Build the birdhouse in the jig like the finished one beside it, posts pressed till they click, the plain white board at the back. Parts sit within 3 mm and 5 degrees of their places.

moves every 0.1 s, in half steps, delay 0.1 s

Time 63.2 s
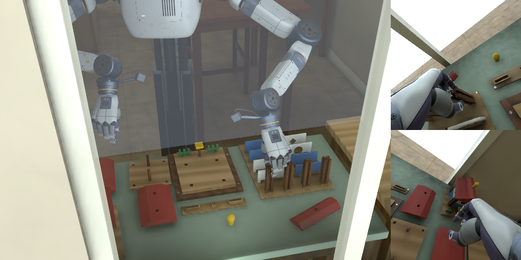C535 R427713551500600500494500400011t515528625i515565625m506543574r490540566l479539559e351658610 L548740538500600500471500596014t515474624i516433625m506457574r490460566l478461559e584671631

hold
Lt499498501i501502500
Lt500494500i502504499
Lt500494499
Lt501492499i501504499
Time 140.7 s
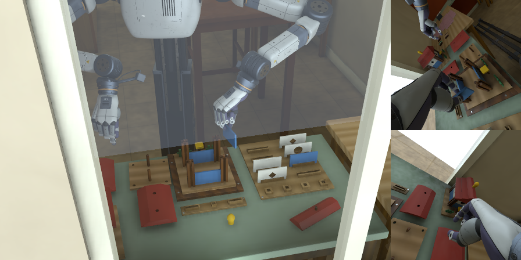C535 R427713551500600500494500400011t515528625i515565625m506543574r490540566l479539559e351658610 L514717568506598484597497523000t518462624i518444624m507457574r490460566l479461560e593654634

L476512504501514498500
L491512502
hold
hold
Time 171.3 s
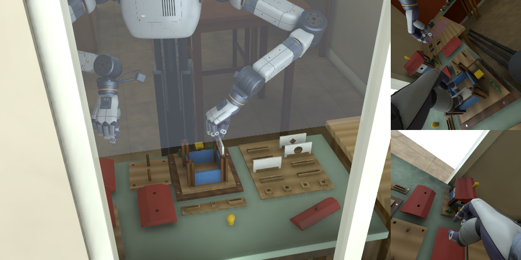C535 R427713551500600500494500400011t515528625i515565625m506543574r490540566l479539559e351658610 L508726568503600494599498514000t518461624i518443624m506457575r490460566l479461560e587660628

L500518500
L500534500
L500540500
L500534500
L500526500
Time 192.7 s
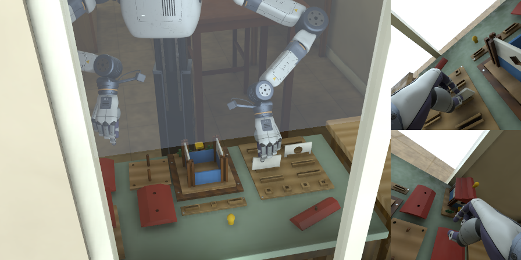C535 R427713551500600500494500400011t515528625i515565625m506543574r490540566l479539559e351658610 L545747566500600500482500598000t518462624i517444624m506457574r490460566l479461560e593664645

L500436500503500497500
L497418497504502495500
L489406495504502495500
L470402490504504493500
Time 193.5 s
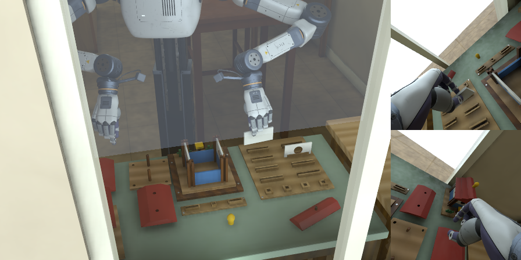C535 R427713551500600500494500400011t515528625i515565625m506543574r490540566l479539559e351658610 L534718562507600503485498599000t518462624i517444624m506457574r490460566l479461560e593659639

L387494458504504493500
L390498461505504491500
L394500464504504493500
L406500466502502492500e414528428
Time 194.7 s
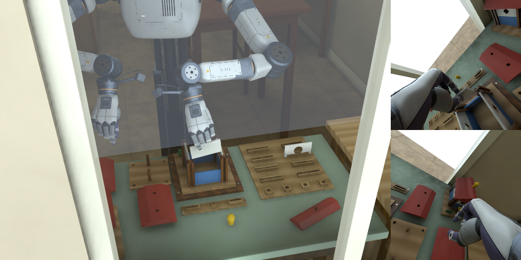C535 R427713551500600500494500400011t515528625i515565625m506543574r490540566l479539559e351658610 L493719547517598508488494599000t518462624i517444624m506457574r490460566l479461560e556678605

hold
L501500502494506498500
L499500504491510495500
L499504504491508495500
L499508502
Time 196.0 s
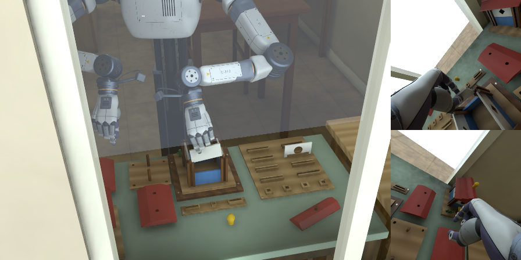C535 R427713551500600500494500400011t515528625i515565625m506543574r490540566l479539559e351658610 L492723547518598502492499600000t518462624i517444624m506457574r490460566l479461560e557680607

L506506502499500510500
L508508502499500512500
L508512502497500512500
L506512502497500510500
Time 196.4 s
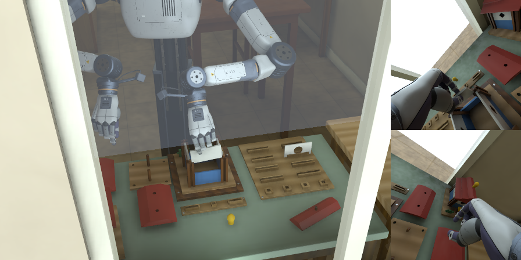C535 R427713551500600500494500400011t515528625i515565625m506543574r490540566l479539559e351658610 L493724547511599501493500600000t518462624i517444624m506457574r490460566l479461560e560680610

L504512501
L504510499
L502508499499500502500
hold
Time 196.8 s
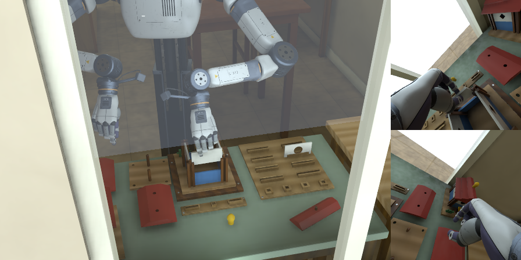C535 R427713551500600500494500400011t515528625i515565625m506543574r490540566l479539559e351658610 L494726547508600500493500600000t518462624i517444624m506457574r490460566l479461560e562681612

hold
hold
L500482500
L500468500501500498500
L498462499496500493500
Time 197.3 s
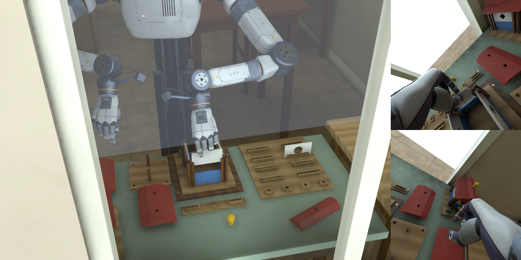C535 R427713551500600500494500400011t515528625i515565625m506543574r490540566l479539559e351658610 L494726547507600500492500600000t518462624i517444624m506457574r490460566l479461560e562681612

L496472501492500485500
L493482502488500476500e477494477
L492488500485498471500e470496475
L492494498487498478500
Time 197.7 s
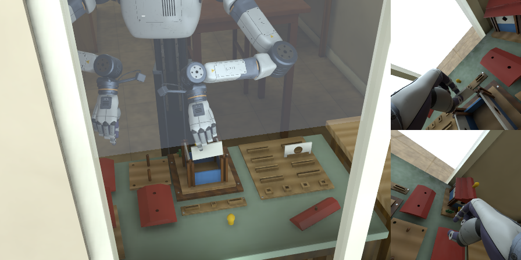C535 R427713551500600500494500400011t515528625i515565625m506543574r490540566l479539559e351658610 L494720547516599496493506600000t518462624i517444624m506457574r490460566l479461560e560679609

hold
hold
hold
L500498500514502508500
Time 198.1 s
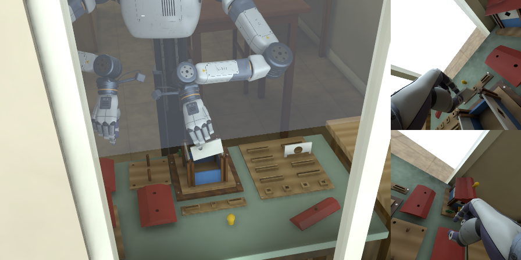C535 R426713551500600500494500400011t515528625i515565625m506543574r490540566l479539559e351658610 L493719547525596490493512599000t518462624i517444624m506457574r490460566l479461560e557679607

L498498499523502513500
L499502498520500510500
L498510499509500505500
L500512500
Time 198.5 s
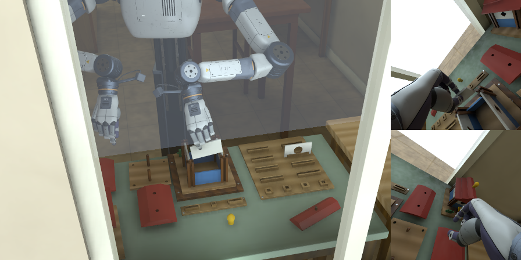C535 R427713551500600500494500400011t515528625i515565625m506543574r490540566l479539559e351658610 L493719547520598501493501600000t518462624i517444624m506457574r490460566l479461560e557679607

L500512500
L500512500
L500512500
L498508499
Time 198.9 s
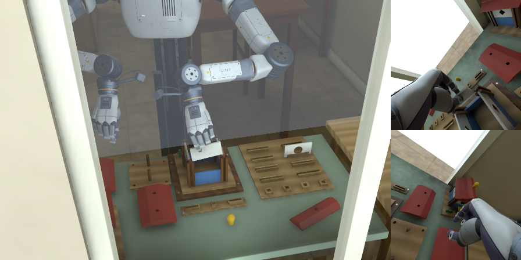C535 R427713551500600500494500400011t515528625i515565625m506543574r490540566l479539559e351658610 L493721547519598502493500600000t518462624i517444624m506457574r490460566l479461560e557679607

L496504499499500502500
L498504501498500506500
L504504501499500510500
L506506502499500512500
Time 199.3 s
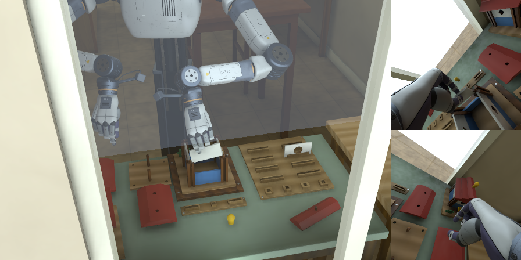C535 R427713551500600500494500400011t515528625i515565625m506543574r490540566l479539559e351658610 L492723547518598501493500600000t518462624i517444624m506457574r490460566l479461560e557680608

L508508500499500512500
L508510502497500510500
L506512502498500508500
L504512501498500506500
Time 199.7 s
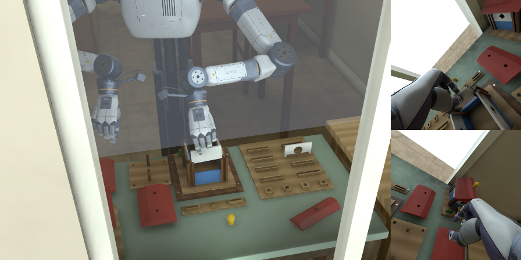C535 R427713551500600500494500400011t515528625i515565625m506543574r490540566l479539559e351658610 L493724547510599500493500600000t518462624i517444624m506457574r490460566l479461560e561681611

L504512499
hold
hold
hold
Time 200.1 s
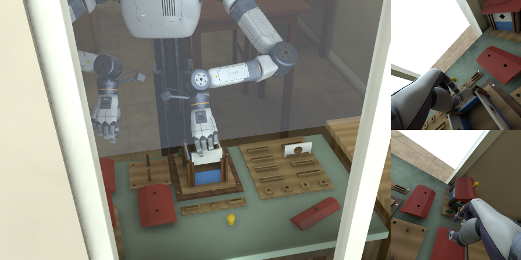C535 R427713551500600500494500400011t515528625i515565625m506543574r490540566l479539559e351658610 L494726547508600500493501600000t518462624i517444624m506457574r490460566l479461560e562681613

L500516500
L500532500
L499540502
L500534500e499506504
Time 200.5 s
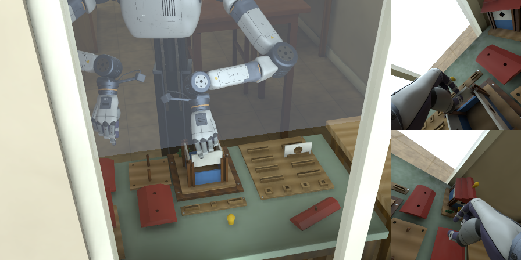C535 R427713551500600500494500400011t515528625i515565625m506543574r490540566l479539559e351658610 L494729547508600500493501600000t518462624i517444624m506457574r490460566l479461560e562682613

L500526500
L500518500
hold
hold
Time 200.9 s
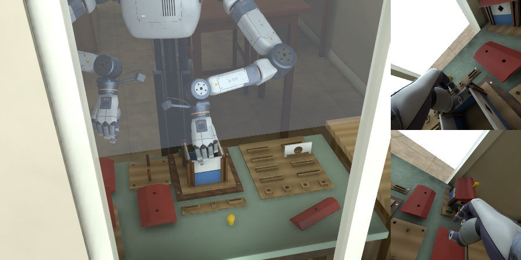C535 R427713551500600500494500400011t515528625i515565625m506543574r490540566l479539559e351658610 L494735547508600500493501600000t518462624i517444624m506457574r490460566l479461560e561684614

hold
Lt500498499i500502499
Lt500499500i500501500
Lt500502500i500498500
Lt500504500i500496500
Lt499512500i499489500
Lt498512500i498489501
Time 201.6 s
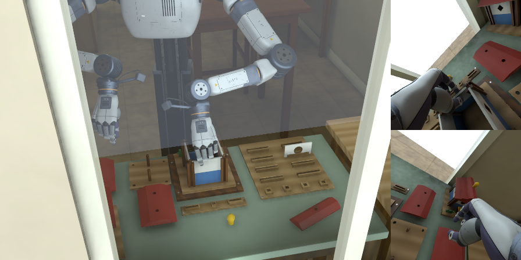C535 R427713551500600500494500400011t515528625i515565625m506543574r490540566l479539559e351658610 L494735547508600500493501600001t518465624i517442624m506457574r490460566l479461560e561684614

hold
Lt498504501
hold
Lt499500500
Li499499500
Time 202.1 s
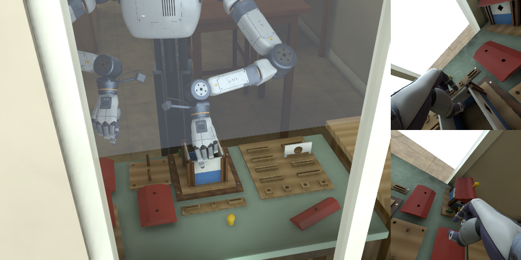C535 R427713551500600500494500400011t515528625i515565625m506543574r490540566l479539559e351658610 L494735547508600500493501600017t515476625i516432625m506457574r490460566l479461560e561684614

L500498500
L500492500
L500482500
L500470500
L500456500
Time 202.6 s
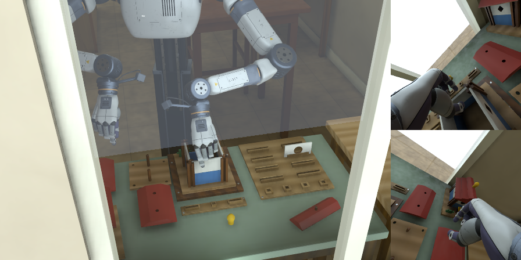C535 R427713551500600500494500400011t515528625i515565625m506543574r490540566l479539559e351658610 L494733547508600500493501600016t515475624i515431625m506457574r490460566l479461560e561683614

L506444502
L515438506499498502500
L537454516
L565476528501498502500e563470534
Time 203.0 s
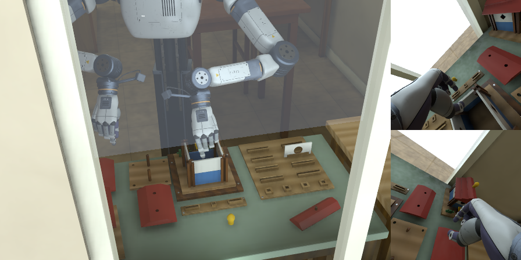C535 R427713551500600500494500400011t515528625i515565625m506543574r490540566l479539559e351658610 L495724548507600499493501600016t515475624i515431625m506457574r490460566l479461560e563680613

L588500541501496502500e580464555
L599516546
L601526549499496502500
L601532547501496502500
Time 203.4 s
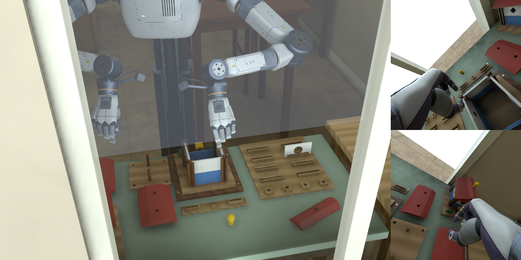C535 R427713551500600500494500400011t515528625i515565625m506543574r490540566l479539559e351658610 L510722555506600500490501600016t515475624i515431625m506457574r490460566l479461560e577674622

L599532546501496502500
L599530546501496502500
L599530546499496502500
L601530547499496504500
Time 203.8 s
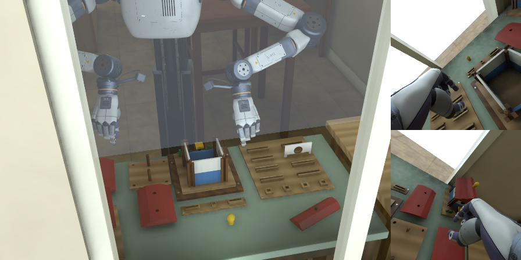C535 R427713551500600500494500400011t515528625i515565625m506543574r490540566l479539559e351658610 L529728564504600500488500599016t515475624i515431625m506457574r490460566l479461560e590665638

L601532547499496504500
L599530546501496502500
L597530546501496502500
L594530543499496502500
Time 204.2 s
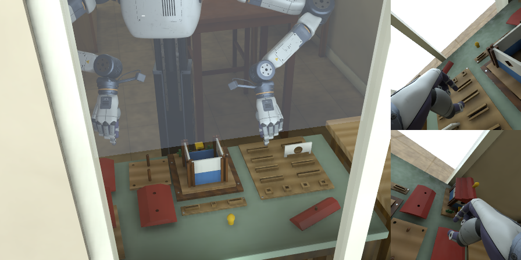C535 R427713551500600500494500400011t515528625i515565625m506543574r490540566l479539559e351658610 L549734573502600500485500599016t515475624i515431625m506457574r490460566l479461560e598650650

L586530541499496502500
L577528536499496502500
L566524531
L553524525501498502500
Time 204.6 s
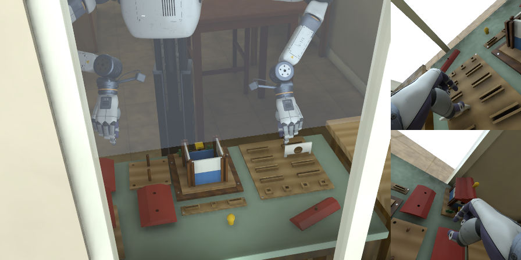C535 R427713551500600500494500400011t515528625i515565625m506543574r490540566l479539559e351658610 L566739581500600500483500598016t515475624i515431625m506457574r490460566l479461560e601638656

L537524516
L522524510500498500500
L511518505
hold
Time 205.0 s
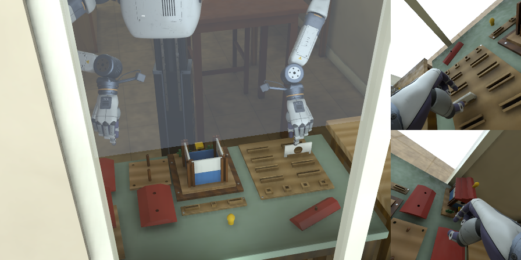C535 R427713551500600500494500400011t515528625i515565625m506543574r490540566l479539559e351658610 L574744585499600500482500598016t515475624i515431625m506457574r490460566l479461560e601636657

hold
hold
L500512500t500496500i500504500
L498524499
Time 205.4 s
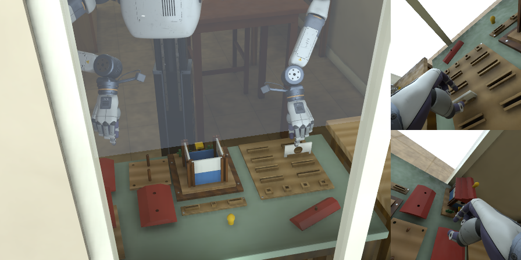C535 R427713551500600500494500400011t515528625i515565625m506543574r490540566l479539559e351658610 L574745585500600500481500598016t515475624i515431625m506457574r490460566l479461560e601637657

L500530500t500496500i500504500
L501524498t499496500i500505500
L500516500
L500508500t499500500i500501500
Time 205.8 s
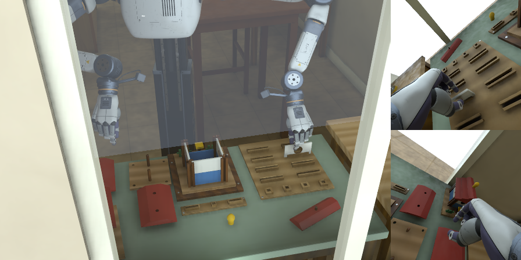C535 R427713551500600500494500400011t515528625i515565625m506543574r490540566l479539559e351658610 L574750585500600500481500598009t515470624i515437625m506457574r490460566l479461560e601641656

Lt501495499i501505499m500500499r500500498l500500499
L500502500t500498500i500501500m500499500r499500500l500500499
Lt500497499i500504499m500500499r500500499
Lt501494498i501507498m500500497r500499498l500499498
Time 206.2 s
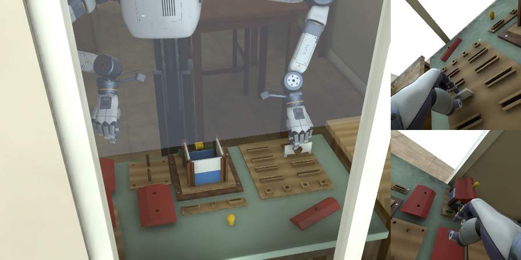C535 R427713551500600500494500400011t515528625i515565625m506543574r490540566l479539559e351658610 L574751585500600500481500598004t515467624i516440625m506456574r490460565l479461559e601642656

Lt500501501i500499501m500500501r500500501l500500501
Lt501497501i501504499m500500501r500500501
Lt501498501i501504499
Lt502494499i501504499
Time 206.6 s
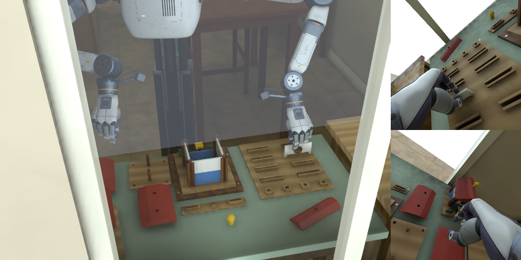C535 R427713551500600500494500400011t515528625i515565625m506543574r490540566l479539559e351658610 L574751585500600500481500598000t515465624i516444624m506457574r490460566l478461560e601642656

Lt502493498i501504498
Lt502492498
Lt503493498
Lt503494498i501505499
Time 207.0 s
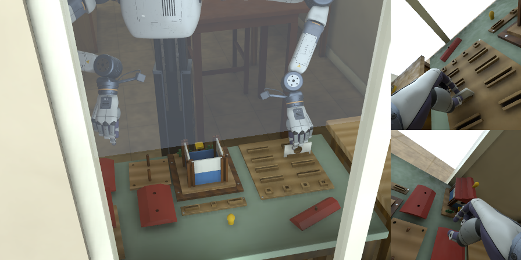C535 R427713551500600500494500400011t515528625i515565625m506543574r490540566l479539559e351658610 L574751585500600500481500598000t517462624i517445624m506457574r490460566l478461560e601642656

hold
Lt502495499
hold
hold
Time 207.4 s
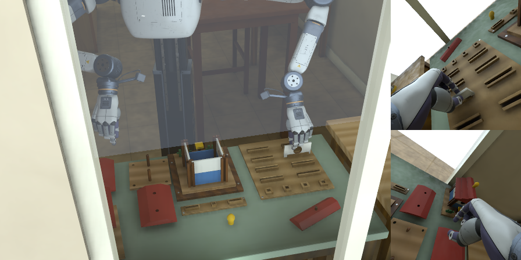C535 R427713551500600500494500400011t515528625i515565625m506543574r490540566l479539559e351658610 L574751585500600500481500598000t518462624i518445624m506457574r490460566l478461560e601642656

hold
L500492500
L500482500
L500468500
L496460499
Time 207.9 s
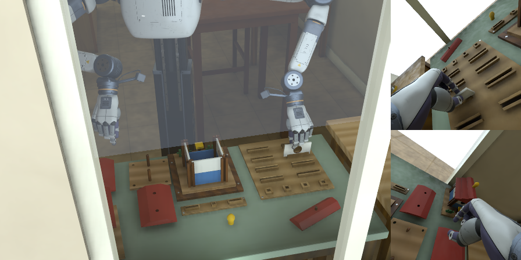C535 R427713551500600500494500400011t515528625i515565625m506543574r490540566l479539559e351658610 L574750585500600500481500598000t518462624i518445624m506457574r490460566l478461560e601641656

L480456497501502498500
L458458495
L432456491503502497500
L412454488504502495500
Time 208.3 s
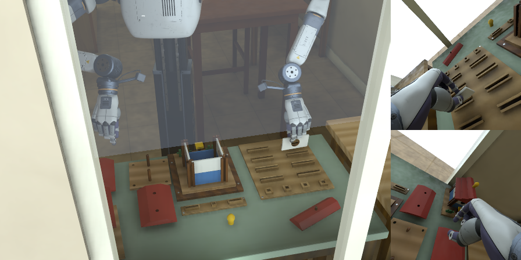C535 R427713551500600500494500400011t515528625i515565625m506543574r490540566l479539559e351658610 L571742585501600500482500598000t518462624i518445624m506457574r490460566l478461560e601636657

L397452488502502494500
L394452487502502494500
L390450486502502494500e487564465
L392450485504504495500
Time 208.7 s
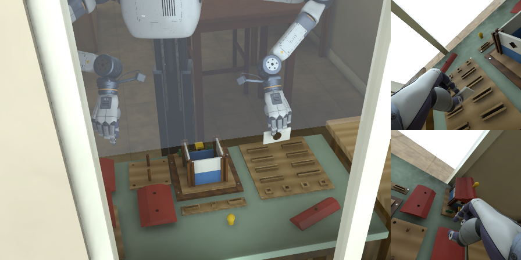C535 R427713551500600500494500400011t515528625i515565625m506543574r490540566l479539559e351658610 L552732582504600501483499599000t519462624i518445624m506457574r490460566l478461560e600642655

L390450484502504494500
L390452486502502494500
L387452487502502494500
L392450487504502493500
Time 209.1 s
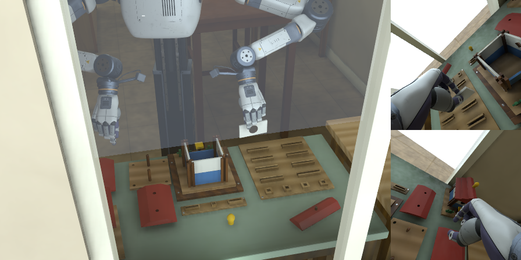C535 R427713551500600500494500400011t515528625i515565625m506543574r490540566l479539559e351658610 L531723579508600502485499599000t519462624i518445624m506457574r490460566l478461560e595658644

L390450486504502493500e420578401
L392452487502502494500
L390456486502504494500
L394464487502502494500
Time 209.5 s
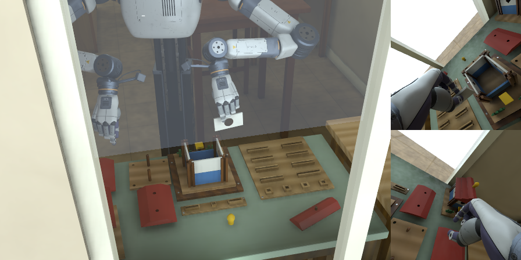C535 R427713551500600500494500400011t515528625i515565625m506543574r490540566l479539559e351658610 L510713577512599504486498599000t519462624i518445624m506457574r490460566l478461560e580674626

L406488488502502494500
L422514491502502494500
L450538492
L474548497501502498500e478514496
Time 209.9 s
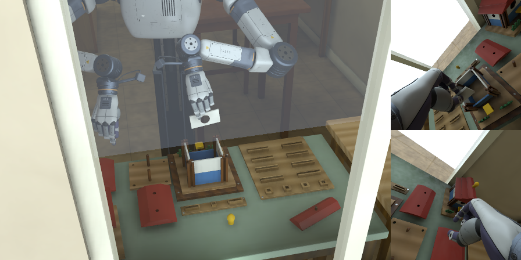C535 R426713551500600500494500400011t515528625i515565625m506543574r490540566l479539559e351658610 L491710574516599505488497599000t519462624i518445624m506457574r490460566l478461560e560682612

L492546500
L500532500500500500500
L502518501
L500508500
